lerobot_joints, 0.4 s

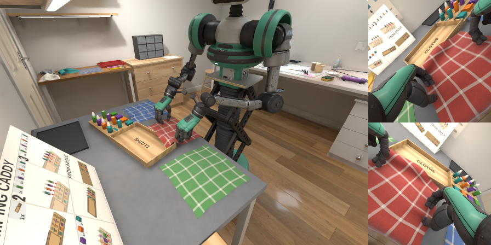R joints -2 27 -26 121 0 -70 39, 406 -140 15, 1 4 -100, 100 -2 1, 27, tips 15 22 125, 24 64 125, 7 63 125, -9 40 66, -21 39 59. L joints 5 13 -26 110 6 -68 14, 437 62 16, 0 -5 -100, -96 29 -1, 24, tips 15 -23 125, 23 -61 125, 6 -63 125, -10 -40 66, -22 -39 60. Torso joints 298. Base. Camera 882 557 512, -57 -63 -52, -74 68 -2
{"right_j1.pos": -2.4, "right_j2.pos": 26.9, "right_j3.pos": -26.1, "right_j4.pos": 120.6, "right_j5.pos": 0.2, "right_j6.pos": -69.6, "right_j7.pos": 39.2, "right_grip.pos": 28, "right_thumb_x.pos": 15.4, "right_thumb_y.pos": 21.6, "right_thumb_z.pos": 124.5, "right_index_x.pos": 23.5, "right_index_y.pos": 63.9, "right_index_z.pos": 125.2, "right_middle_x.pos": 6.6, "right_middle_y.pos": 62.8, "right_middle_z.pos": 125.3, "right_ring_x.pos": -9.4, "right_ring_y.pos": 39.8, "right_ring_z.pos": 65.6, "right_little_x.pos": -21.1, "right_little_y.pos": 39.4, "right_little_z.pos": 59.2, "left_j1.pos": 4.6, "left_j2.pos": 12.7, "left_j3.pos": -26.3, "left_j4.pos": 110.5, "left_j5.pos": 5.9, "left_j6.pos": -67.8, "left_j7.pos": 14.4, "left_grip.pos": 25, "left_thumb_x.pos": 14.7, "left_thumb_y.pos": -23.5, "left_thumb_z.pos": 125.1, "left_index_x.pos": 23.5, "left_index_y.pos": -61.4, "left_index_z.pos": 125.5, "left_middle_x.pos": 6.1, "left_middle_y.pos": -62.7, "left_middle_z.pos": 125.2, "left_ring_x.pos": -9.8, "left_ring_y.pos": -40.2, "left_ring_z.pos": 66.2, "left_little_x.pos": -21.7, "left_little_y.pos": -39.0, "left_little_z.pos": 59.9, "t1.pos": 298.3, "forward.pos": 0.0, "left.pos": 0.0, "turn_left.pos": 0.0}

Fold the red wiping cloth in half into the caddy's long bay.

{"right_j1.pos": -2.6, "right_j2.pos": 26.9, "right_j3.pos": -26.2, "right_j4.pos": 120.1, "right_j5.pos": 0.0, "right_j6.pos": -69.1, "right_j7.pos": 39.3, "right_grip.pos": 20, "right_thumb_x.pos": 15.4, "right_thumb_y.pos": 22.6, "right_thumb_z.pos": 124.5, "right_index_x.pos": 23.5, "right_index_y.pos": 57.4, "right_index_z.pos": 125.2, "right_middle_x.pos": 6.7, "right_middle_y.pos": 55.3, "right_middle_z.pos": 125.4, "right_ring_x.pos": -9.5, "right_ring_y.pos": 39.8, "right_ring_z.pos": 65.7, "right_little_x.pos": -20.9, "right_little_y.pos": 39.5, "right_little_z.pos": 59.2, "left_j1.pos": 4.5, "left_j2.pos": 12.7, "left_j3.pos": -26.4, "left_j4.pos": 110.1, "left_j5.pos": 5.8, "left_j6.pos": -67.1, "left_j7.pos": 14.4, "left_grip.pos": 15, "left_thumb_x.pos": 14.7, "left_thumb_y.pos": -25.9, "left_thumb_z.pos": 124.4, "left_index_x.pos": 23.5, "left_index_y.pos": -53.4, "left_index_z.pos": 125.5, "left_middle_x.pos": 6.1, "left_middle_y.pos": -55.0, "left_middle_z.pos": 125.2, "left_ring_x.pos": -9.8, "left_ring_y.pos": -40.2, "left_ring_z.pos": 66.3, "left_little_x.pos": -21.5, "left_little_y.pos": -39.0, "left_little_z.pos": 60.0, "t1.pos": 298.0, "forward.pos": 0.0, "left.pos": 0.1, "turn_left.pos": 0.0}
